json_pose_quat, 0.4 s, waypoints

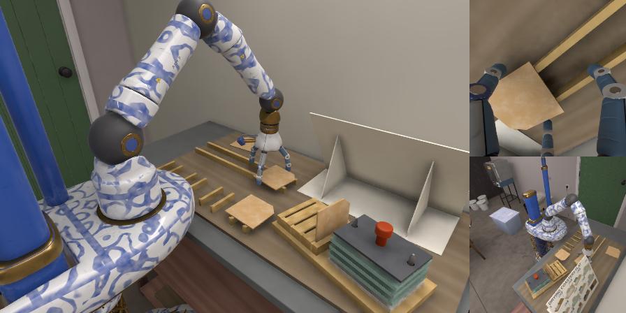R 530 -23 822, 0 7 -100, 93 37 3, 137, tips 0 -77 147, 65 38 147, -67 38 147. Base. Camera -169 -596 1360, 61 64 -47, 71 -71 -4
{"arm": {"position": [0.530, -0.023, 0.822], "rotation": [0.019, -0.558, -0.829, -0.028], "gripper": 0.137, "thumb": [0.000, -0.077, 0.147], "index": [0.065, 0.038, 0.147], "middle": [-0.067, 0.038, 0.147]}, "base": [0.000, 0.000, 0.000]}

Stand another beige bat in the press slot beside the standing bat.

{"arm": {"position": [0.530, -0.024, 0.830], "rotation": [0.023, -0.558, -0.829, -0.033], "thumb": [0.000, -0.076, 0.146], "index": [0.066, 0.037, 0.147], "middle": [-0.065, 0.038, 0.147]}}
